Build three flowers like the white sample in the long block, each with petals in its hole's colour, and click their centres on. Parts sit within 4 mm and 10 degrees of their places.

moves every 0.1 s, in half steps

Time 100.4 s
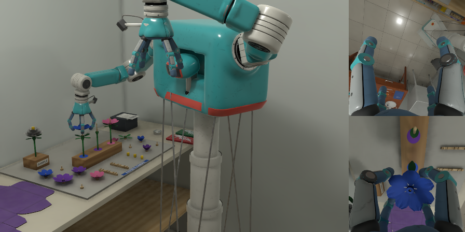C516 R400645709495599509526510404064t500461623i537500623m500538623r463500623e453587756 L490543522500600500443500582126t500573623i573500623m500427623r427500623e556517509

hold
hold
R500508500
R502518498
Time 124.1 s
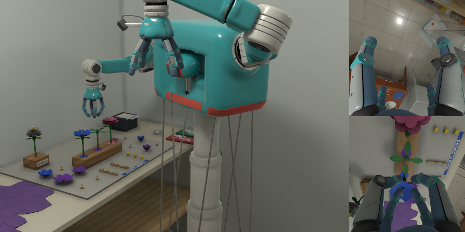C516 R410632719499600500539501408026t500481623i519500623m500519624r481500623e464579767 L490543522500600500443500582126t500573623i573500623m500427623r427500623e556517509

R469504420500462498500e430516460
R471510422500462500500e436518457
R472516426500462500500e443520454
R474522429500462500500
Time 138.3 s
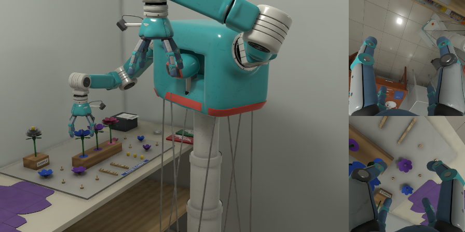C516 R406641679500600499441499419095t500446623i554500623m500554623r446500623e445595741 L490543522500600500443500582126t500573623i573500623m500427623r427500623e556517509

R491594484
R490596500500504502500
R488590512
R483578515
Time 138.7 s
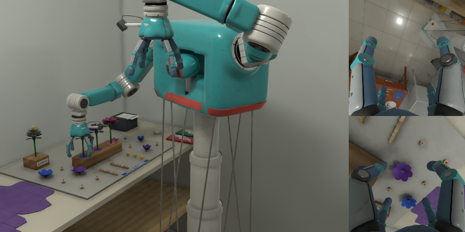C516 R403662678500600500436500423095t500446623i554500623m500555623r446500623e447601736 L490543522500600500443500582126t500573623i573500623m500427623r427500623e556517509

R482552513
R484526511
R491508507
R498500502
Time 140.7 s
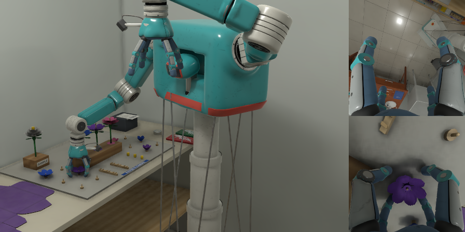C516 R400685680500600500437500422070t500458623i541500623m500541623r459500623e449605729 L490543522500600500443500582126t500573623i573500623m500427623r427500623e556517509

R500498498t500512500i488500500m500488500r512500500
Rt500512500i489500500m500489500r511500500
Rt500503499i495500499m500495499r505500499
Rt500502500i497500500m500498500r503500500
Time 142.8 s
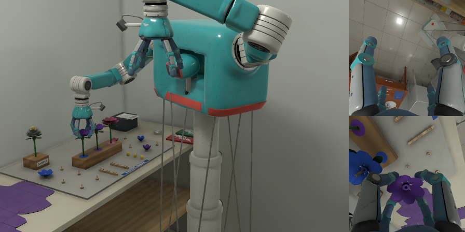C516 R407641686500600500475500403043t500472623i528500623m500528623r472500623e444587749 L490543522500600500443500582126t500573623i573500623m500427623r427500623e556517509

R513450569500462500500
R513466581500462500500e532438564
R512480595502464500500e544438564
R511490601502464500500e552436562
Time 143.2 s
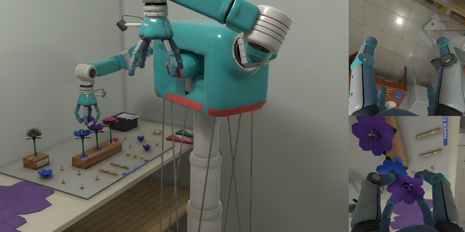C516 R409634704500600500502500400043t500472623i528500623m500528623r472500623e450573764 L490543522500600500443500582126t500573623i573500623m500427623r427500623e556517509

R509496599500466500500
R509498589500470500500
R507498564502478500500
R505498539502488500500
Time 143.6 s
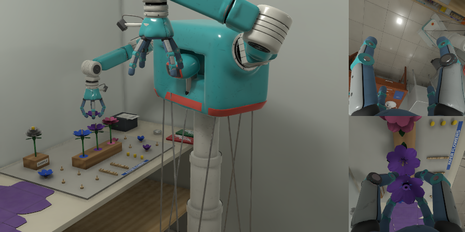C516 R411633722500600499524499403043t500472623i528500623m500528623r472500623e460562773 L490543522500600500443500582126t500573623i573500623m500427623r427500623e556517509

R501498518500494500500
R501498506
hold
hold
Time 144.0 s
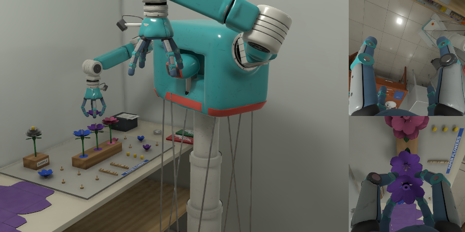C516 R411633725500600499527499404043t500472623i528500623m500528623r472500623e462560774 L490543522500600500443500582126t500573623i573500623m500427623r427500623e556517509

R503510505
R506522511
R508532514
R508536514500500498500
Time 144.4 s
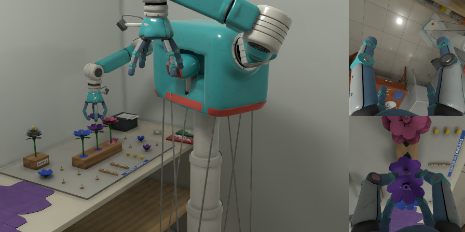C516 R412639727500600499527499404043t500472623i528500623m500528623r472500623e463562774 L490543522500600500443500582126t500573623i573500623m500427623r427500623e556517509

R503530509
R501522504
R502516500
R502514500
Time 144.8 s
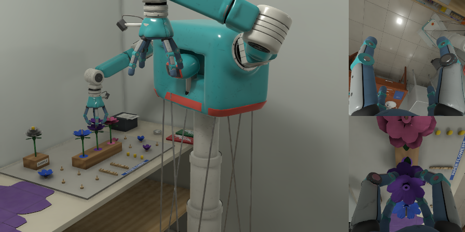C516 R413644727501600499527499404043t500472623i528500623m500528623r472500623e464565773 L490543522500600500443500582126t500573623i573500623m500427623r427500623e556517509

hold
hold
R500498500
hold
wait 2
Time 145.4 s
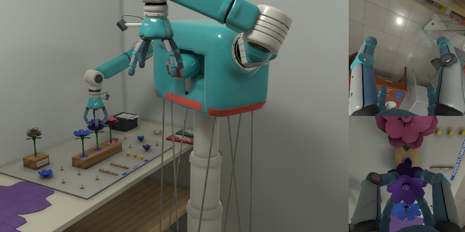C516 R413645727501600499527499404043t500472623i528500623m500528623r472500623e464566773 L490543522500600500443500582126t500573623i573500623m500427623r427500623e556517509

R500502500
R500506500
hold
hold
hold
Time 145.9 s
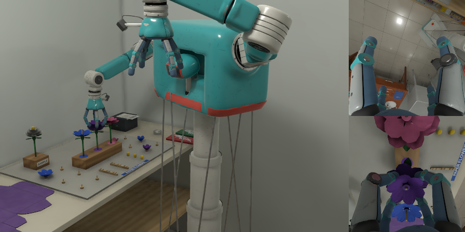C516 R412646727501600499527499404043t500472623i528500623m500528623r472500623e463567772 L490543522500600500443500582126t500573623i573500623m500427623r427500623e556517509

Rt500492500i509500500m500508500r491500500
Rt500486500i515500500m500515500r485500500
Rt500487500
hold
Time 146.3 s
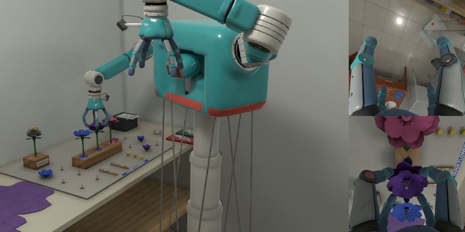C516 R412646727501600499527499404068t500459623i540500623m500540623r460500623e463567772 L490543522500600500443500582126t500573623i573500623m500427623r427500623e556517509

hold
hold
R502492500
R502480500
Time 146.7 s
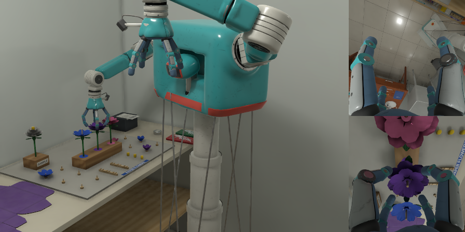C516 R413645727501600499527499404072t500457623i542500623m500543623r458500623e464566772 L490543522500600500443500582126t500573623i573500623m500427623r427500623e556517509

R500462500
R502444500
R505430509
R510420526500496500500e525454519
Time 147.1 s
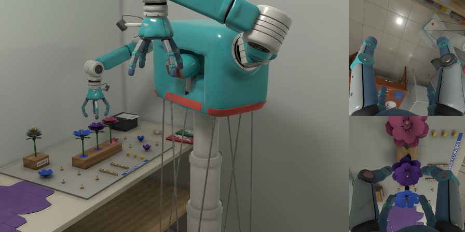C516 R413632729501600499527499404072t500457623i542500623m500543623r458500623e464559775 L490543522500600500443500582126t500573623i573500623m500427623r427500623e556517509

R516434551500492500500
R523468579500490500500
R526490598500486500500e576500517
R527498604502486500500e586534509
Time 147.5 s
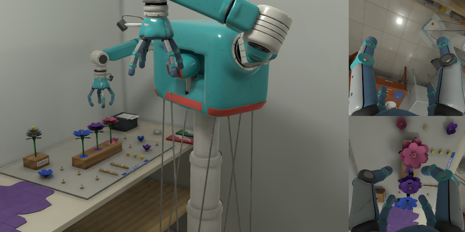C516 R418626747501600499535499406072t500457623i542500623m500543623r458500623e477554779 L490543522500600500443500582126t500573623i573500623m500427623r427500623e556517509

R529502604502486500500e584554498
R530508600502486500500e573558490
R529524594502484500500e555548487
R524548583502482498500e534530490
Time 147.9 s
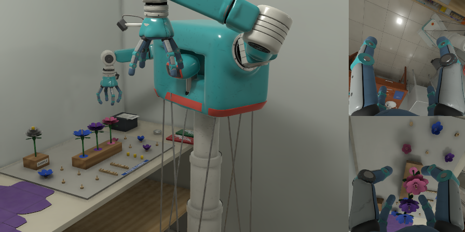C516 R423630768500600499546499411072t500457623i542500623m500543623r458500623e493565778 L490543522500600500443500582126t500573623i573500623m500427623r427500623e556517509

R518570564502480498500
R509588540502482500500
R505596519502484502500
R503598509502486500500
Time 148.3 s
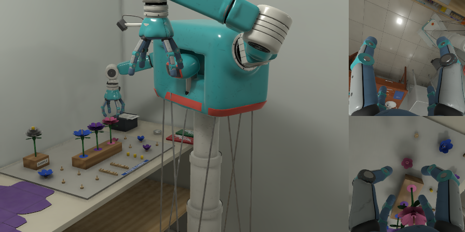C516 R425650775500600500557500418072t500457623i542500623m500543623r458500623e494572775 L490543522500600500443500582126t500573623i573500623m500427623r427500623e556517509

R503596505500486500500
R501588504500488500500
R502570502502490500500
R500546500
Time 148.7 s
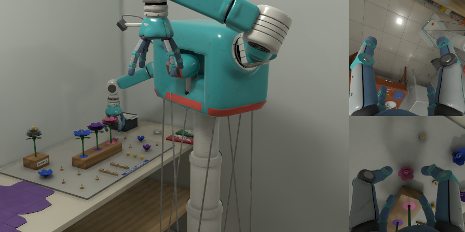C516 R425668775500600500564500423072t500457623i542500623m500543623r458500623e490581771 L490543522500600500443500582126t500573623i573500623m500427623r427500623e556517509

R500524500500496502500
Re501512494
R502500500500500500500
hold
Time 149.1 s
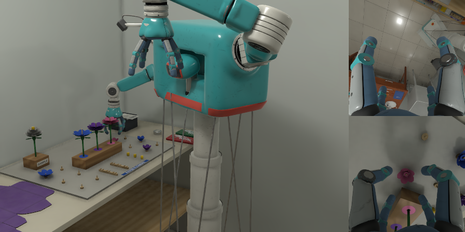C516 R426671775500600500565500424072t500457623i542500623m500543623r458500623e490584769 L490543522500600500443500582126t500573623i573500623m500427623r427500623e556517509

hold
hold
R500496502
hold
R500496502
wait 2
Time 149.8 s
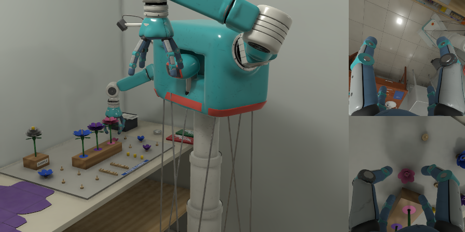C516 R425670776500600500565500424072t500457623i542500623m500543623r458500623e490583770 L490543522500600500443500582126t500573623i573500623m500427623r427500623e556517509

hold
R500508498t500505500i495500500m500495500r505500500
R500520498
R498536498t500505500i495500500m500495500r505500500
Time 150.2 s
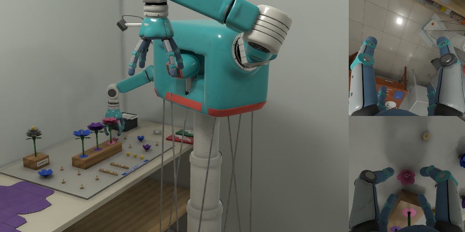C516 R425674775500600500565500424065t500461623i539500623m500539623r461500623e489585769 L490543522500600500443500582126t500573623i573500623m500427623r427500623e556517509

R499546496t500505500i495500500m500495500r505500500
R501546496t500503499i496500499
R502542500t500504499i494500499m500494499r506500499
R500530502t500502500i498500500m500498500r502500500
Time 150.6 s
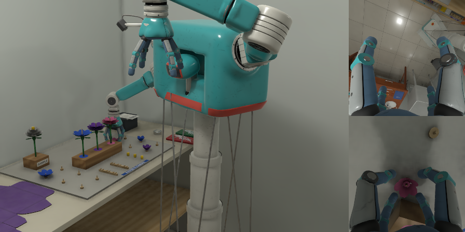C516 R425684775500600499565500424055t500466623i534500622m500534623r466500623e485590765 L490543522500600500443500582126t500573623i573500623m500427623r427500623e556517509

R500520500t500504499i496500499m500496499r505500499
Rt500499501i501500501m500501501r499500501
R502502500
hold
Rt500499500i501500500
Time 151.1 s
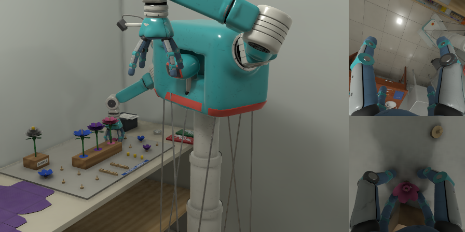C516 R425686775500600500565500424056t500465624i534500623m500535623r466500624e484592763 L490543522500600500443500582126t500573623i573500623m500427623r427500623e556517509

Rt500505500i495500500m500495500r505500500
Rt500513500i488500500m500487500r512500500
Rt500504499i495500499m500495499r506500499
Rt500503500i497500500m500497500r503500500
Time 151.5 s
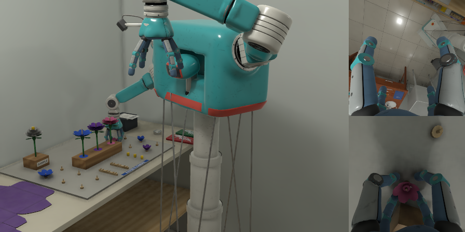C516 R425686775500600500565500424041t500473623i527500623m500527623r474500623e484592763 L490543522500600500443500582126t500573623i573500623m500427623r427500623e556517509

Rt500502499i498500499m500498499r502500499
Rt500506498i494500498m500493498r507500498
Rt500503500i497500500m500497500r504500500
Ri499500500m500499500r502500500
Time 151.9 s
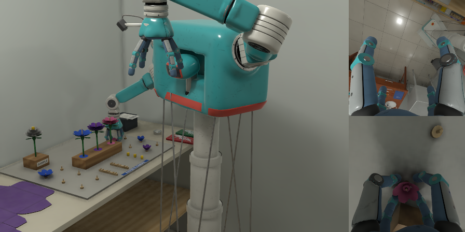C516 R425686775500600500565500424034t500477623i524500622m500523623r478500623e484592763 L490543522500600500443500582126t500573623i573500623m500427623r427500623e556517509

Rt500502500i497500499m500497499r503500499
Rt500500501i500500501m500499500r501500500
Rt500503499i496500499m500496499r504500499
Rt500500501i499500501m500500501r499500501
R500496500t500503499i497500499m500498499r503500499
R500486500t500499500i502500501m500502501r498500501
R500474500i501500501m500501501
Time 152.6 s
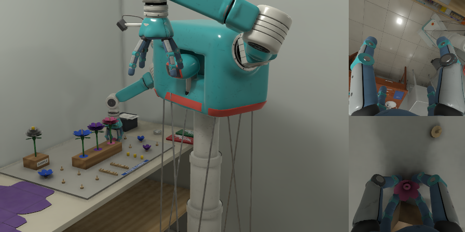C516 R425684775500600500565500424029t500479623i522500622m500521622r480500622e485591764 L490543522500600500443500582126t500573623i573500623m500427623r427500623e556517509

R502462500
R500450500500502500500
R500430502500506500500
R500412500500510500500e526460525
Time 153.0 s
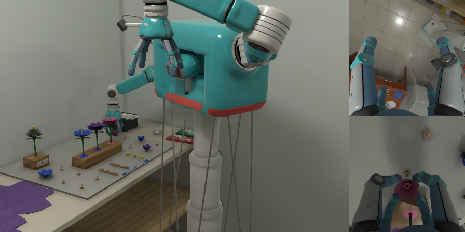C516 R425671775500600500562500422032t500478623i522500623m500522623r478500623e488585768 L490543522500600500443500582126t500573623i573500623m500427623r427500623e556517509

R500400498500514500500
R500396498498516500500
R500398500498516500500
R498398498500516500500
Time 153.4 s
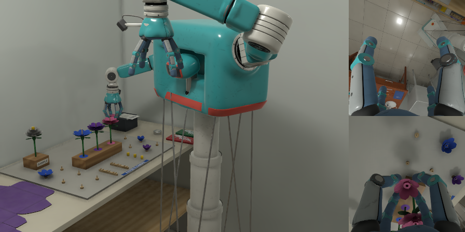C516 R425649775500600500552500415032t500477623i522500623m500522623r478500623e493574774 L490543522500600500443500582126t500573623i573500623m500427623r427500623e556517509

R500400486500518500500
R501406470498522500500
R500430441498524500500
R500460419498524500500e496510497
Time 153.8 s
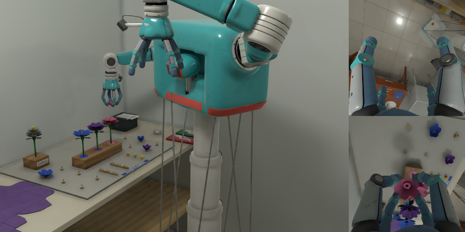C516 R425632765500600500538500407032t500477623i522500623m500522623r478500623e496567777 L490543522500600500443500582126t500573623i573500623m500427623r427500623e556517509

R501490413498522500500
R500510419500518500500
R502514441500510500500
R502508466498506500500
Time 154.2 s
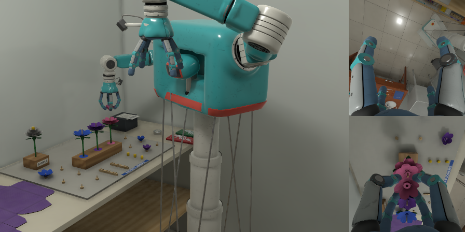C516 R425633750500600500527500404032t500477623i522500623m500522623r478500623e493572775 L490543522500600500443500582126t500573623i573500623m500427623r427500623e556517509

R501502484
R501500496
hold
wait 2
R500508502
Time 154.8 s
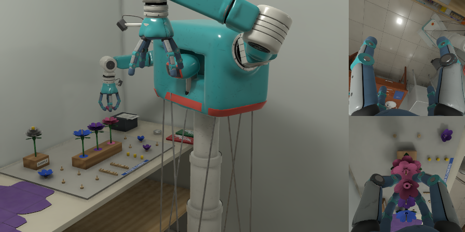C516 R425633749500600500526499404032t500477623i522500623m500522623r478500623e492573775 L490543522500600500443500582126t500573623i573500623m500427623r427500623e556517509

R499520504
R499530504
R499532504
R500526502
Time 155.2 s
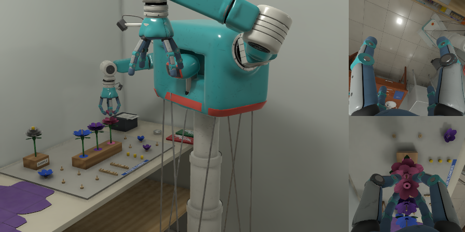C516 R425640750501600499526499404032t500477623i522500623m500522623r478500623e492575774 L490543522500600500443500582126t500573623i573500623m500427623r427500623e556517509

R500518502
R502514502
R500512500
R500506500
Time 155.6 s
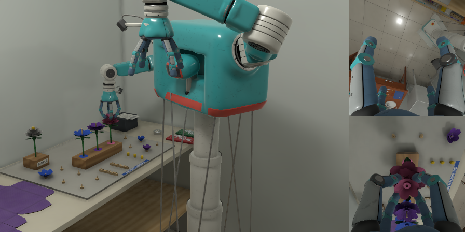C516 R425643750500600499526499404032t500477623i522500623m500522623r478500623e492577773 L490543522500600500443500582126t500573623i573500623m500427623r427500623e556517509

hold
hold
hold
Rt500496500i505500500m500505500r495500500
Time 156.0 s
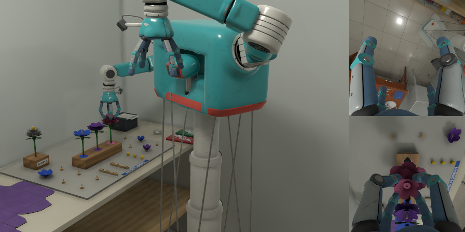C516 R425644750500600499526499404032t500477623i522500623m500522623r478500623e492577773 L490543522500600500443500582126t500573623i573500623m500427623r427500623e556517509

Rt500490500i510500500m500510500r489500500
Rm500510500
hold
hold
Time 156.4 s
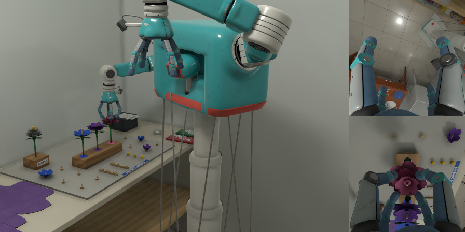C516 R425644750500600499526499404050t500468623i531500623m500531623r469500623e492577773 L490543522500600500443500582126t500573623i573500623m500427623r427500623e556517509

Ri503500500
R500496500r498500500
R500486500
R502472500
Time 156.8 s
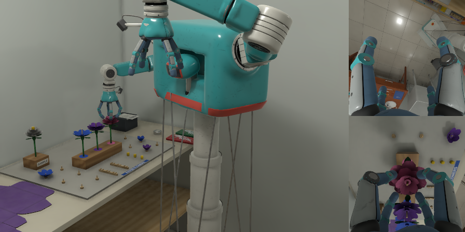C516 R425643750500600499526499404052t500468623i533500623m500533623r467500623e492576773 L490543522500600500443500582126t500573623i573500623m500427623r427500623e556517509

R508448499500504502500
R520436499500508502500i499500500e521478508
R549460500500518500500e549490500
R575494503500530500500
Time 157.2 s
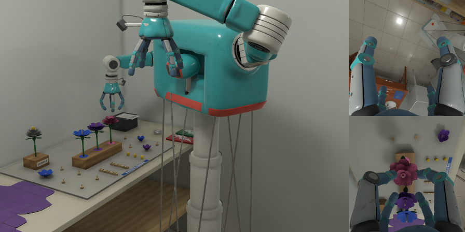C516 R430633750500600500519500402052t500468623i533500623m500533623r467500623e498572775 L490543522500600500443500582126t500573623i573500623m500427623r427500623e556517509

R581518504500536500500
R575532503500536500500e583532463
R569548502500536500500e580550447
R562560503500536500500e570542447
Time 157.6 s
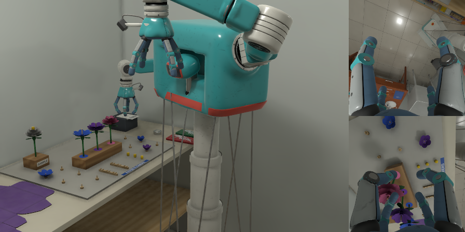C516 R446640750499600500492500400052t500468623i532500623m500533623r467500623e517578767 L490543522500600500443500582126t500573623i573500623m500427623r427500623e556517509

R559568502500536500500e559532451
R556572503500536500500e553528450
R554574503500536500500e548528447
R555574501500534500500i501500500
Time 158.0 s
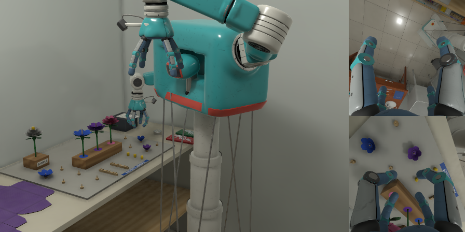C516 R459655750499600500465500406052t500468623i532500623m500533623r467500623e529585756 L490543522500600500443500582126t500573623i573500623m500427623r427500623e556517509

R551570501500532500500
R544560501500530500500
R532542501500522500500
R520524501500514500500
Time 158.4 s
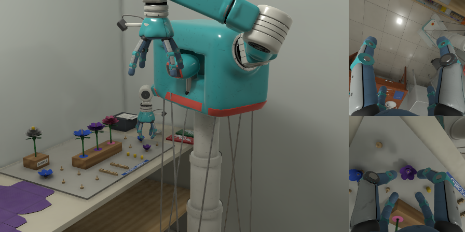C516 R468669750500600500445499416052t500468623i533500623m500533623r467500623e536589747 L490543522500600500443500582126t500573623i573500623m500427623r427500623e556517509

R510510502
R502502500
hold
hold
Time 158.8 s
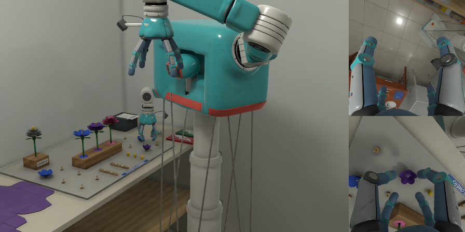C516 R469671750500600500443499418052t500468623i533500623m500533623r467500623e536589746 L490543522500600500443500582126t500573623i573500623m500427623r427500623e556517509

R498506500t500498500i502500500m500502500r498500500
R494518497
R492534497
R494544497
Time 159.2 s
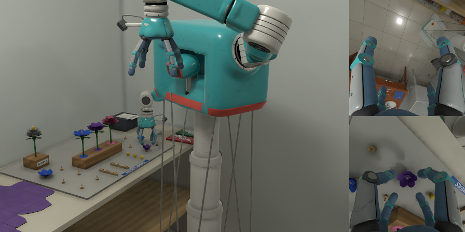C516 R468676750500600500443499418056t500466623i535500623m500535623r465500623e534591745 L490543522500600500443500582126t500573623i573500623m500427623r427500623e556517509

R496544497
R500540500e486522485
R500530500
R500518500
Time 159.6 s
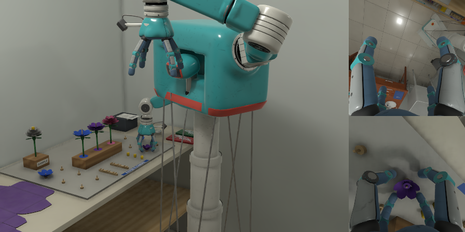C516 R467684749500600499443499418056t500466623i535500623m500535623r465500623e531596743 L490543522500600500443500582126t500573623i573500623m500427623r427500623e556517509

R500508500
hold
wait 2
Rt500508500i492500500m500491500r508500500
Rt500511500i488500500m500488500r512500500
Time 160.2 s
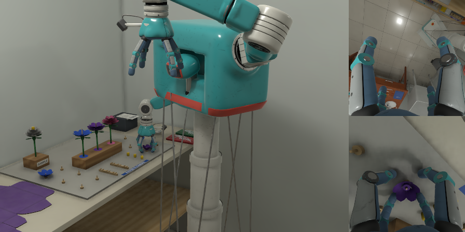C516 R467685749500600500443499418053t500467623i534500623m500533623r466500623e531596743 L490543522500600500443500582126t500573623i573500623m500427623r427500623e556517509

Rt500511500i488500500m500489500r512500500
Rt500503499i495500498m500494498r505500498
Rt500502500i497500500m500497500r502500500
Rt500502500i497500499m500496499r503500499
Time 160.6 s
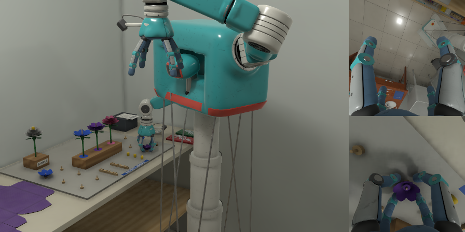C516 R467685749500600500443499418034t500476622i524500622m500523622r476500622e531596743 L490543522500600500443500582126t500573623i573500623m500427623r427500623e556517509

Rt500503499i495500499m500495499r505500499
Rt500499500i499500500m500499500r500500501
R502492500t500502499i496500499m500496499r503500499
R502482500t500500501i501500501m500502501r499500501
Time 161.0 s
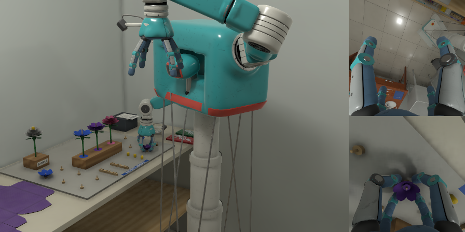C516 R467685749500600500443499418029t500478622i520500622m500520622r478500622e531596743 L490543522500600500443500582126t500573623i573500623m500427623r427500623e556517509

R500470500t500502500i497500499m500497499r503500499
R498458500i497500499r503500499
R489444496500494500500t500502499r504500499
R477428490500486500500
